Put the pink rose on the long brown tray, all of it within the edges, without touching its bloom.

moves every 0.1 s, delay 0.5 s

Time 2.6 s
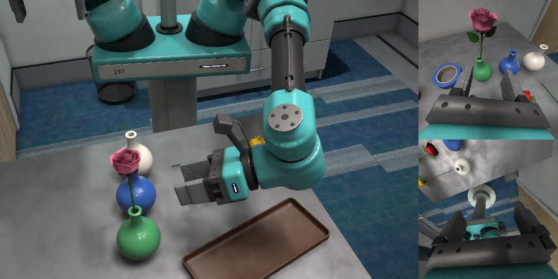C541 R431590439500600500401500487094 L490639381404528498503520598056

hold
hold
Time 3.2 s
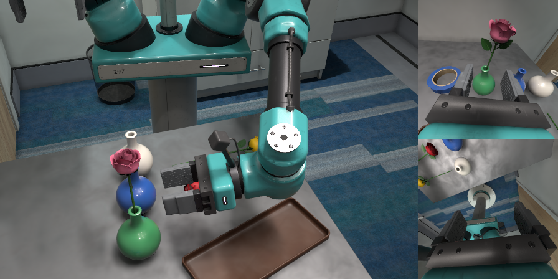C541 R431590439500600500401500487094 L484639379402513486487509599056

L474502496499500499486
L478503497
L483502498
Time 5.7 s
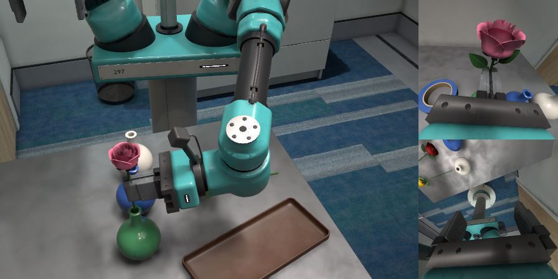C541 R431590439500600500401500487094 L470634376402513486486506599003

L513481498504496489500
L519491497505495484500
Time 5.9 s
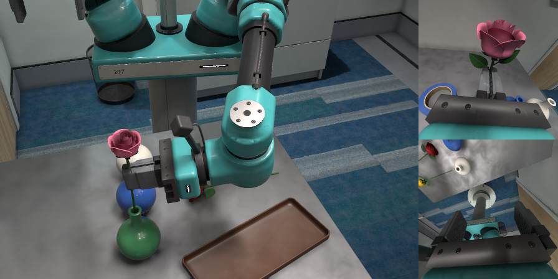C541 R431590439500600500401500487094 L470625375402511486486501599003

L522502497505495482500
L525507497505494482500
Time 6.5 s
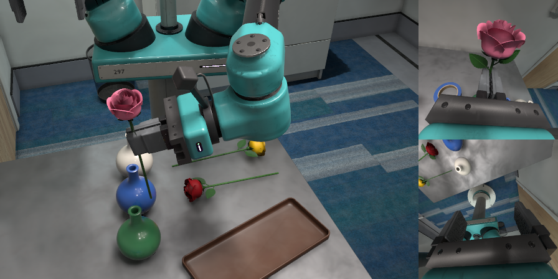C541 R431590439500600500401500487094 L477608374406528482480496598003

L532523497505494482500
L531525497506494482500
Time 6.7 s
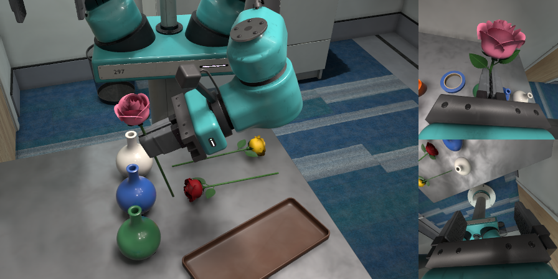C541 R431590439500600500401500487094 L481610374410538480477495597003

L530528497506495482500
L527530498506495482500
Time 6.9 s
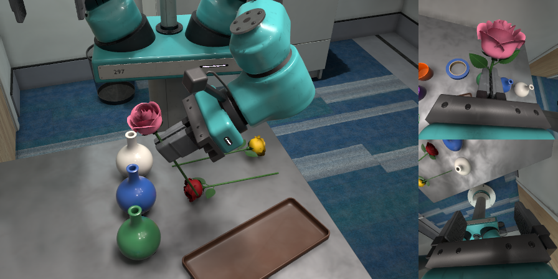C541 R431590439500600500401500487094 L489613373418553478470494595003

L526532499506494482500
L523533499506494482500
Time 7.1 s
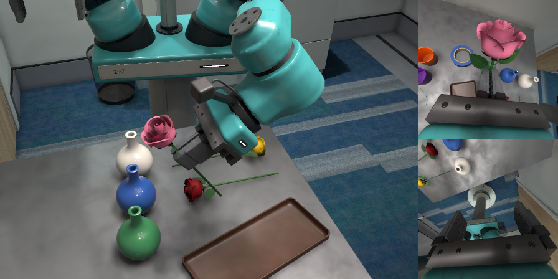C541 R431590439500600500401500487094 L494617373425562477467494594003

L521533499505494481500
L518535499505494481500
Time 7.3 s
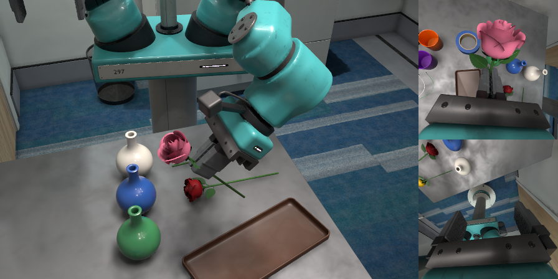C541 R431590439500600500401500487094 L502623372437574477461495592003

L516535500506495482500
L513536500506495482500
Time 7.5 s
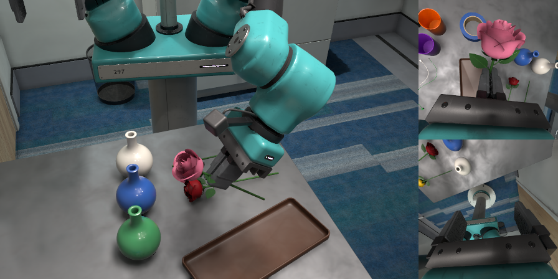C541 R431590439500600500401500487094 L509629372448583479456496590003

L510535501506494482500
L507533501505495484500
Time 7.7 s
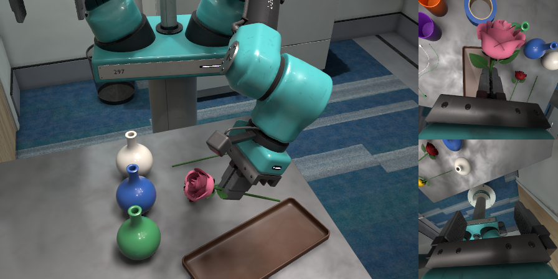C541 R431590439500600500401500487094 L512635371457588480453497588003

L505530501504496486500
L502528501503497490500
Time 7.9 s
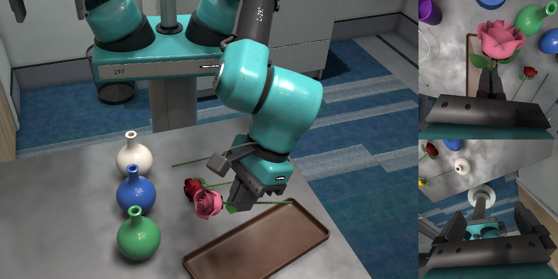C541 R431590439500600500401500487094 L517644371474595483448501586003

L501524500
L501515500
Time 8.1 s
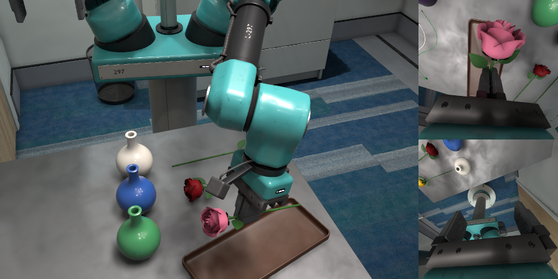C541 R431590439500600500401500487094 L520651371487598486445505584003

L500506500500500500500
hold
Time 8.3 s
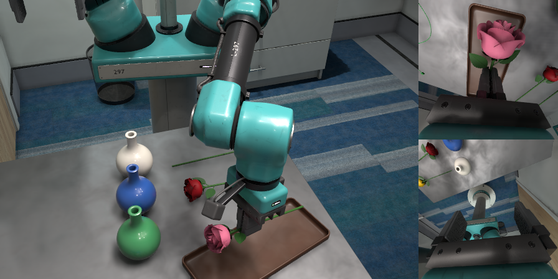C541 R431590439500600500401500487094 L522658372499599490443508582003

hold
L500504501
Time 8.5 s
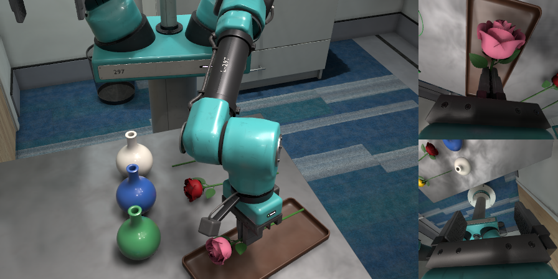C541 R431590439500600500401500487094 L522662372505600492442509581003

L500509501500500499500
L500511501
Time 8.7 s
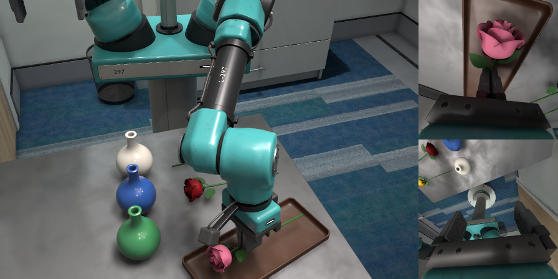C541 R431590439500600500401500487094 L522666372505600492442510581003

L500509501
L500508500
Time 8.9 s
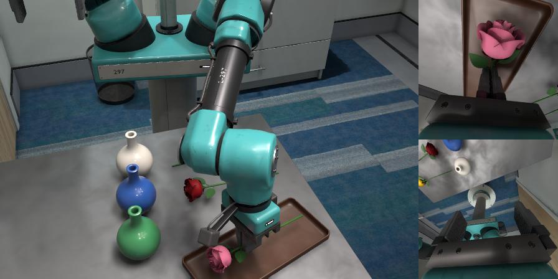C541 R431590439500600500401500487094 L522666372506600492442510581003

L500507500
L500504500
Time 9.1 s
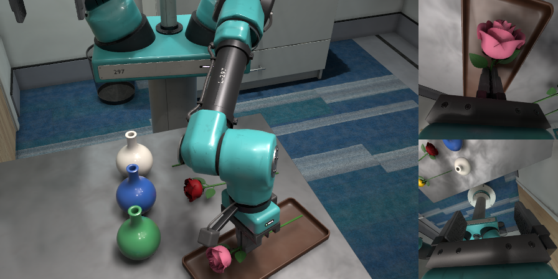C541 R431590439500600500401500487094 L522667372505600492442510581003

hold
hold
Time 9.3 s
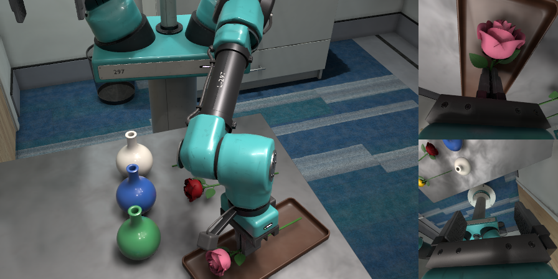C541 R431590439500600500401500487094 L522669372506599492442510581003

L500500500501500500516
hold
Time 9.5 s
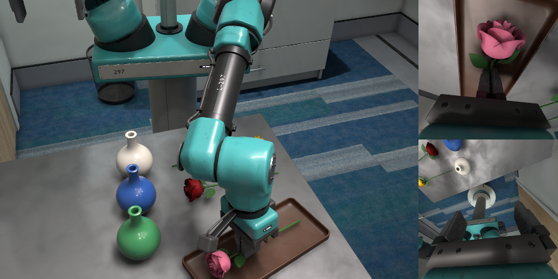C541 R431590439500600500401500487094 L522671372506599492442510581003

hold
hold
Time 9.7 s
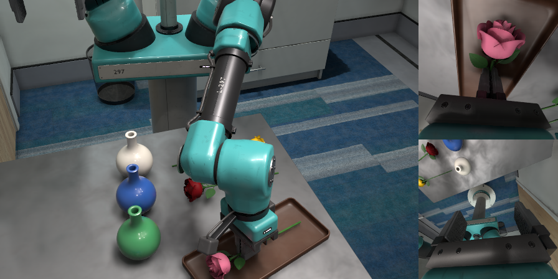C541 R431590439500600500401500487094 L522672372506599492442510581003

L500494501
L499484502
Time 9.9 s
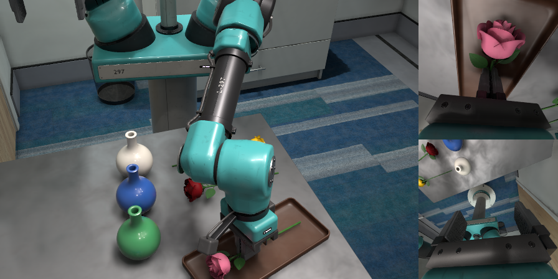C541 R431590439500600500401500487094 L522672372506599492442510581003

L499470504499500500540
L499459507500500500540
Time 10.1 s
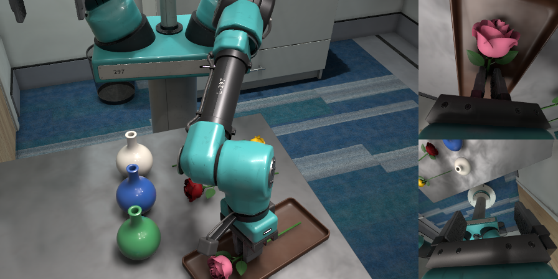C541 R431590439500600500401500487094 L522672372506600493442510581018

L499453511500500500540
L499453514500500500540
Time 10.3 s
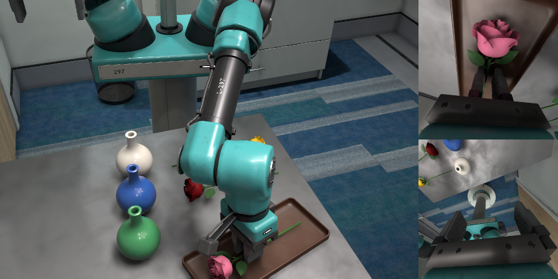C541 R431590439500600500401500487094 L522672372506600493442510581019

L502457516500500500540
L502465516501500500540
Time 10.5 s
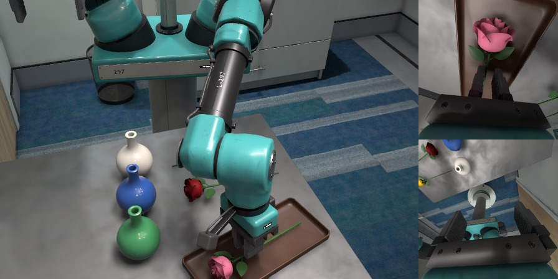C541 R431590439500600500401500487094 L522667373506600493442510581019

L501477512501500500538
L500490506
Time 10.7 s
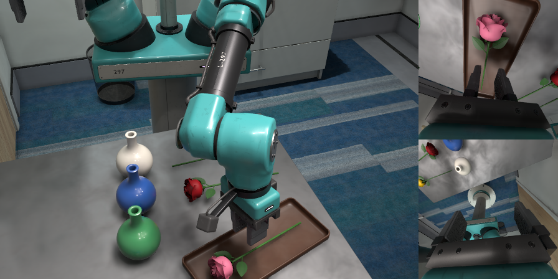C541 R431590439500600500401500487094 L521655375506599492442510581038

hold
hold
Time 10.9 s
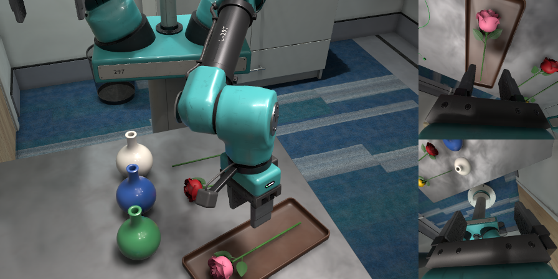C541 R431590439500600500401500487094 L522645379506599492442510581056

hold
hold
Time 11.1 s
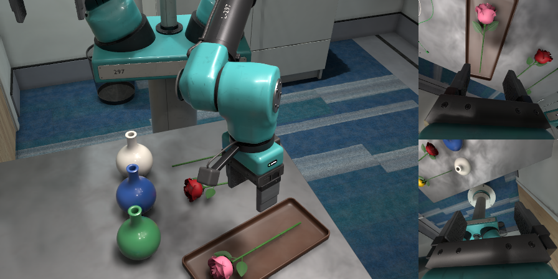C541 R431590439500600500401500487094 L522640381507599492442510581074

hold
hold
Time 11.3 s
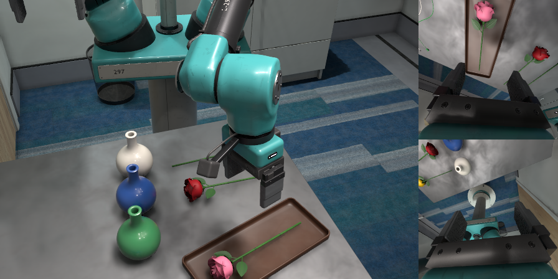C541 R431590439500600500401500487094 L522639382507600493442510581092

hold
hold
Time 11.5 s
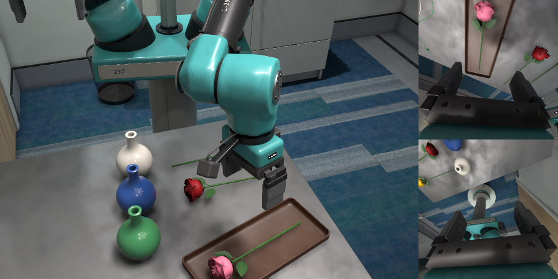C541 R431590439500600500401500487094 L522639382506600493442510581094

hold
hold
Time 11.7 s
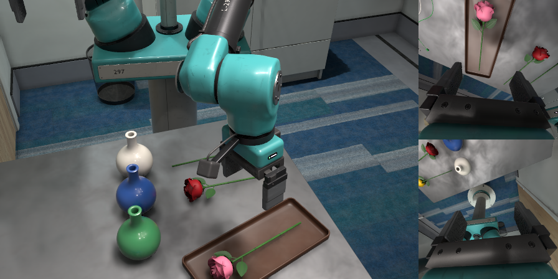C541 R431590439500600500401500487094 L522639382506600493442510581094

hold
hold
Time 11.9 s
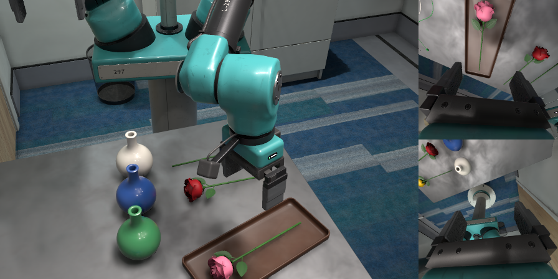C541 R431590439500600500401500487094 L522639382506600493442510581094

hold
hold
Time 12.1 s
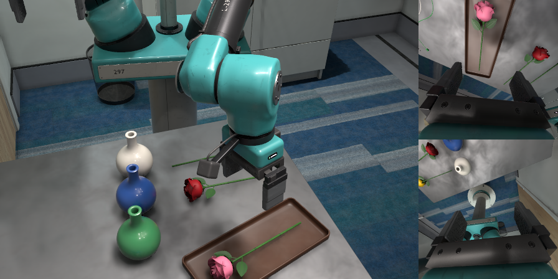C541 R431590439500600500401500487094 L522639382506600493442510581094

done
